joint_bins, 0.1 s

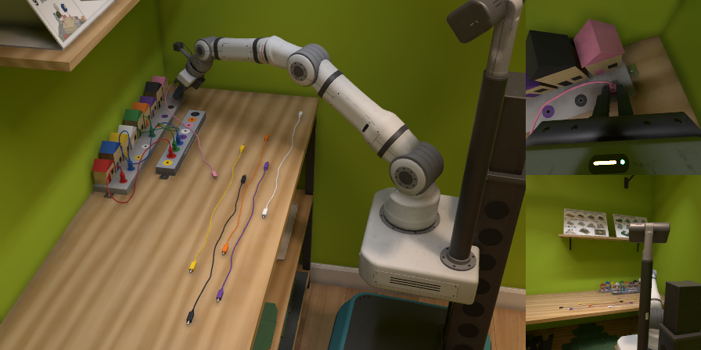R joints 22 55 48 10 42 -17, 852 -294 39, 56 -11 -82, -18 -98 0, 11. Torso joints 356. Base. Camera 44 1519 1080, 23 -79 -57, -96 -27 -1

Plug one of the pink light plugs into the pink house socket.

128 128 128 128 128 128 47 128 128 128 128
